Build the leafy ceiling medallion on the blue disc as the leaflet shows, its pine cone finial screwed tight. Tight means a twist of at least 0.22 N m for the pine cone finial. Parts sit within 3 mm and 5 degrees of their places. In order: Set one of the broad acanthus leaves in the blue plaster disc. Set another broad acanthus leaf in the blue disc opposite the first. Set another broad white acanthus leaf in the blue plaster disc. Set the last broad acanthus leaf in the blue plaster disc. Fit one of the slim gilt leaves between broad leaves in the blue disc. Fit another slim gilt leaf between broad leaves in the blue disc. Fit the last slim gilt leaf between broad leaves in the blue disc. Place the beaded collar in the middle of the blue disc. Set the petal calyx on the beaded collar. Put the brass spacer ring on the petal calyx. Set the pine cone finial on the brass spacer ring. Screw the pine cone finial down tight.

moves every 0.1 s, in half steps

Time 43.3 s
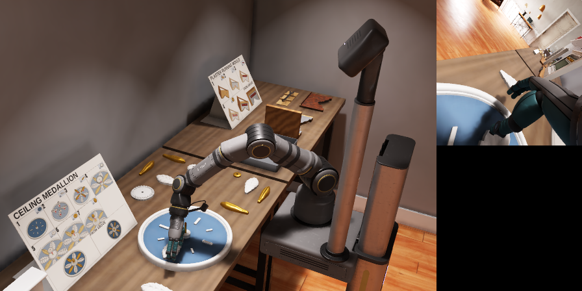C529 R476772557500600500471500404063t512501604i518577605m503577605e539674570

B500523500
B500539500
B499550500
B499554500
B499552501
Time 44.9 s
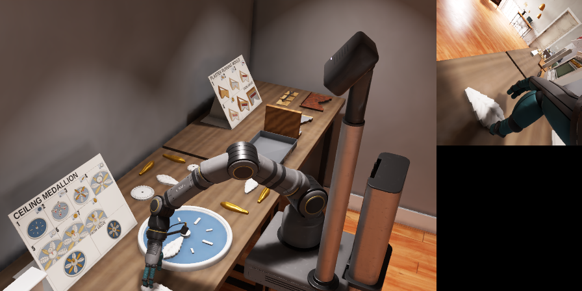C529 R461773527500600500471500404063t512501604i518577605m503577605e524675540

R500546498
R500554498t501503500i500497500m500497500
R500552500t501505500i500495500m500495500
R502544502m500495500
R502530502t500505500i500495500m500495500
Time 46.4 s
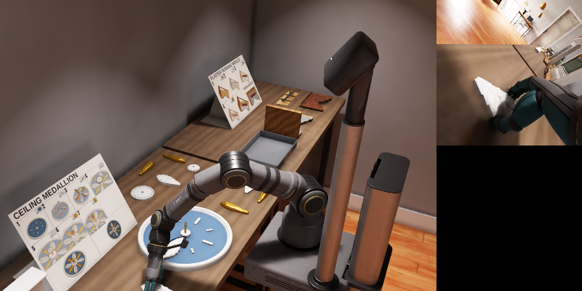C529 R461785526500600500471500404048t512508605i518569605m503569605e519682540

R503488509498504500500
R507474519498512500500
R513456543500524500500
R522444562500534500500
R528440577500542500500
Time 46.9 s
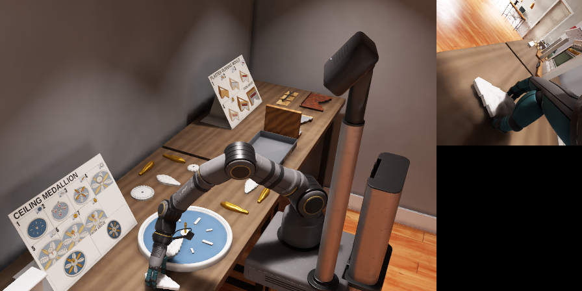C529 R464778533500600500457500410048t512508605i518569605m503569605e522676542

R529440584500544500500
R530442588500546498500
R530444588500546498500
R532448590500546500500
R532450592500546500500
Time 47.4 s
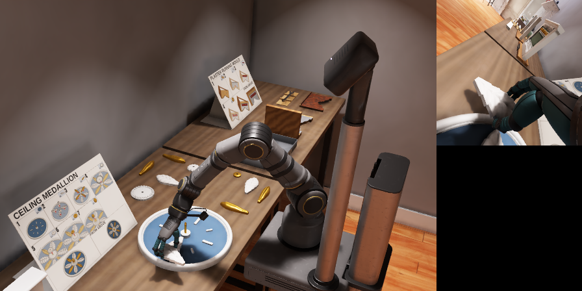C529 R471766552499600500429500430048t512508605i518569605m503569605e533663548

R534452593500544500500
R532454592500544498500
R534458593500546498500
R533462595500546498500
R533466597500546500500
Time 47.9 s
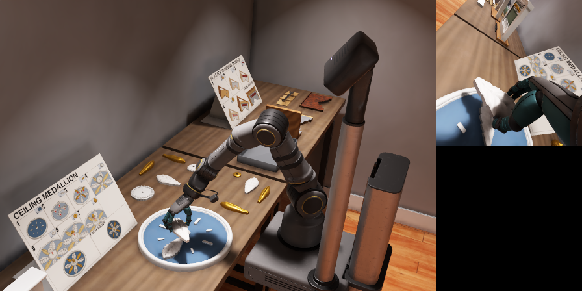C529 R478757572500600500409500458048t512508605i518569605m503569605e543655553

R535470599500544500500
R535478599500544500500
R534484601500546500500
R534496601500546500500e502500511
R534508601500546500500
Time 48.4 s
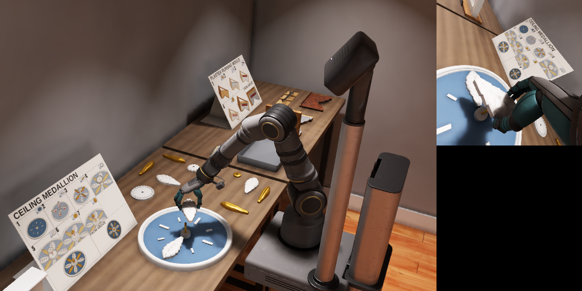C529 R486753594500600499400500492048t512508605i518569605m503569605e549652557

R533526595500546498500
R530542588500546498500
R527564573500546500500
R521578560502544500500
R516586541502542500500
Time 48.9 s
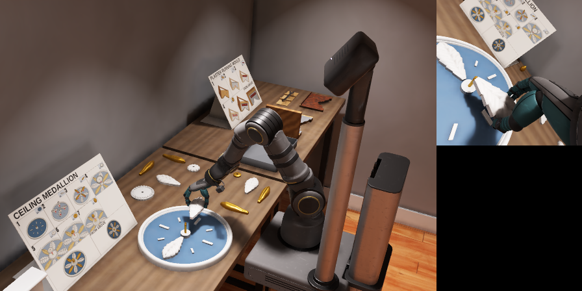C529 R491765611500600499403500526048t512509605i518569605m503569605e540658561

R510584526502538498500
R506572513500532500500e442550495
R503556507500526500500
R501534504
hold
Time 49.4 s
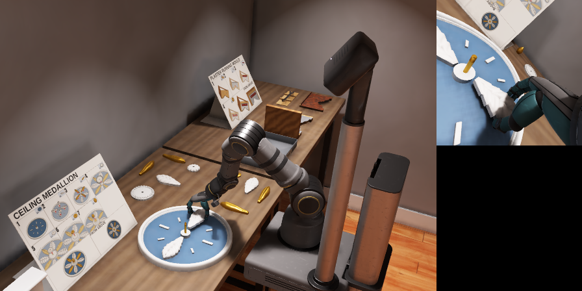C529 R493779613500600500411500545048t512509605i518569605m503569605e528667561

hold
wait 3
R500502500
R498506500502498500500
R498512500t502519497i500487498
R500514500
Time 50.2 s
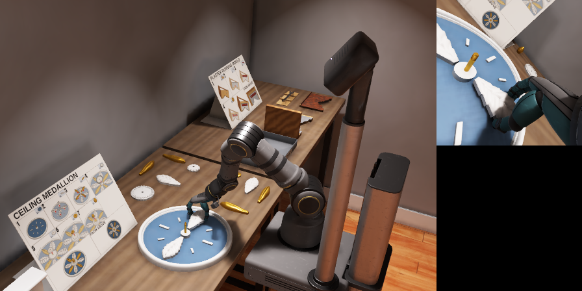C529 R492780613500600501410500544048t513508605i518569605m503569605e527669561

R500514500
R500512500
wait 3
Rt501515498i499491499m501495499
R500498500t500505500i500497500m500498500
Rt500499500i500501500m500501500
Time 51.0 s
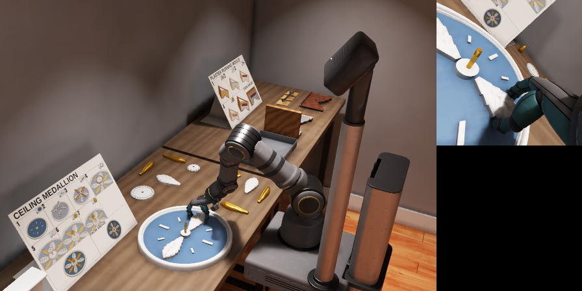C529 R492782613500600501410500544049t513507604i518569605m503569605e525671561

R500496502t500499500i500501500
R500482502t500499500i500502500m500502500
R503464505t500498500i500502500m500503500
R520450526t500495500i500506500m500506500
R542446551t500498500i500503500m500503500
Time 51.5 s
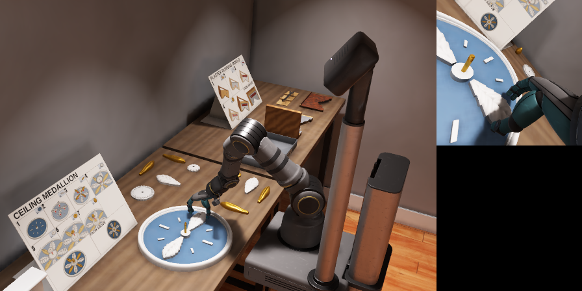C529 R494776615500600501410499544058t512503604i518574605m503574605e529667561

R562456577498498500500t500497500i500505500m500504500e531478544
R572470591
R577484598i500502500
R581492600500498500500
R581496600
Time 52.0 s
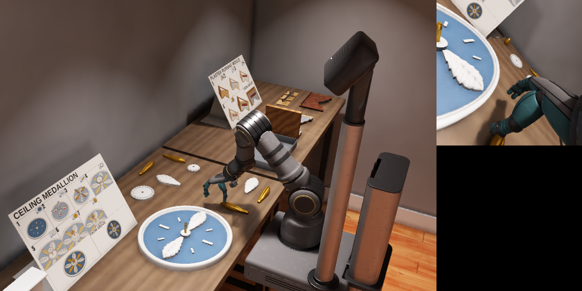C529 R510771635500600500410500543063t512501604i518577605m503576605e534665573

R581500600e501536569
R581502598500498498500
R579504598
R579506598500498500500
R579508598
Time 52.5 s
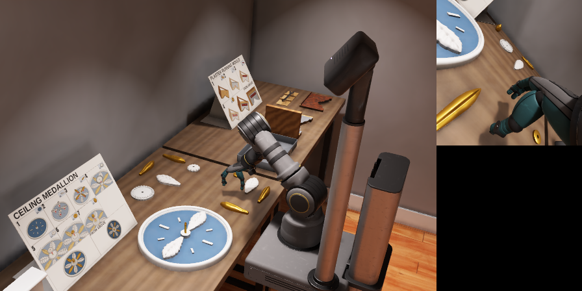C529 R528771657500600500409500541063t512501604i518577605m503576605e536674589

R581510598
R579512598502498500500
R576516595
R571520587
R554522566
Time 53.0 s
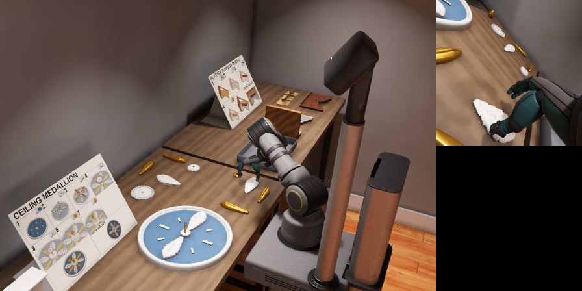C529 R545775677500600500408500540063t512501604i518577605m503576605e545686606

R535522544500500500500
R517514523
hold
hold
R500500500
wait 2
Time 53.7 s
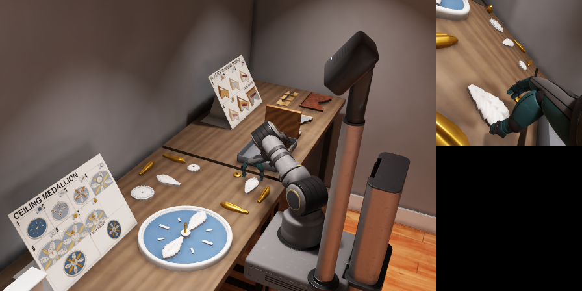C529 R548777681500600500408500540063t512501604i518577605m503576605e549692610

hold
R498500498
hold
hold
R498498500
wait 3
R498518502500498500500
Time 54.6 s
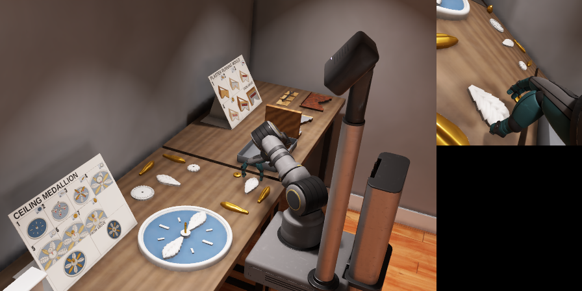C529 R548777681500600500408500540063t512501604i518577605m503576605e549692610

R498534502t500503500i500497500m500497500
R498544502t500505500i500495500m500495500
R500538500t500505500i500495500
R500528500t500505500i500495500m500495500
R500518500t500505500i500495500m500495500
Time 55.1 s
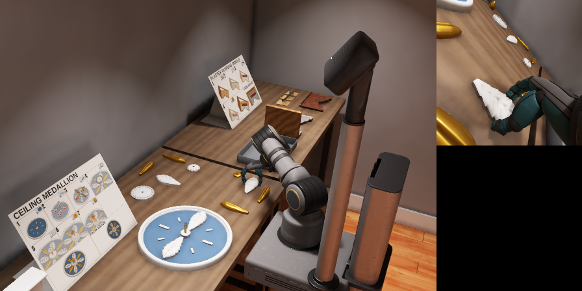C529 R548784681500600500408500539053t513506604i518572605m503572605e550696612

Rt501500500i500495500m500495500
Rt500501500i500499500m501500500
Rt500508500i500496500m500498500
Rt500517499i500492500m500497500
Rt501520498i499489499m500495499
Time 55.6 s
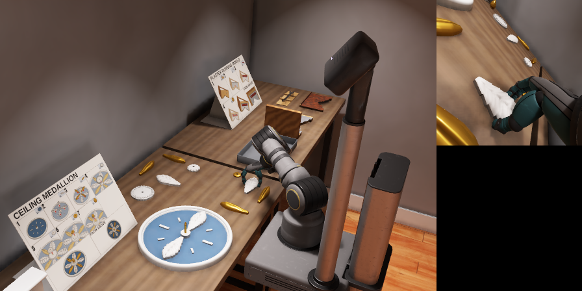C529 R548785681500600500408500539049t512508605i518570605m503570605e550697612

Rm500494499
Rt501519498i499487499m500493499
hold
R500502500
R498500498i500487498m501493499
R491492492500504498500
R479482482500510498500e469474477
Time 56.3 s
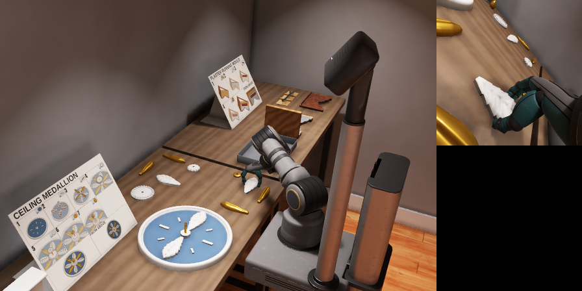C529 R547785681500600500408500540048t512508605i518569605m503569605e550697612

R455472464500524498500
R434470445500536500500
R421470426500542500500
R418472418500544500500
R421474412500546500500
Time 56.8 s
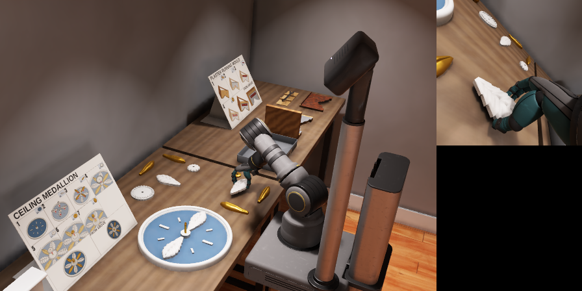C529 R534779669500600501421500561048t512508605i518569605m503569605e537683598

R425478411500546500500e459436400
R430478408498546500500e468442400
R433480404498546500500
R437480401500546500500
R442482397500546500500
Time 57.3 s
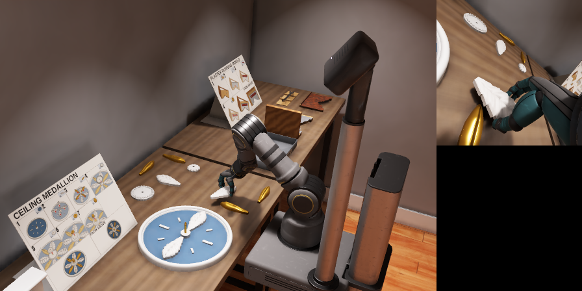C529 R518775649500600501447500585048t512508605i518569605m503569605e531670576

R448484394498546500500
R453486393498546500500t502519497i499488499m500494499
R459488390498546500500
R463488389500546500500
R468490387500546500500
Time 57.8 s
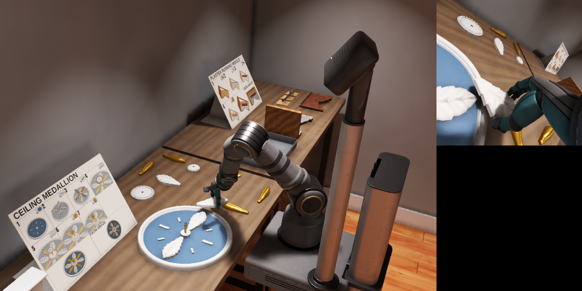C529 R508772626500600500480500598048t513509605i518569605m503569605e530665552

R472492386500544500500e518502400
R478496385500544500500e524502415
R484498384500546498500
R491504383500546498500
R495510384500546500500
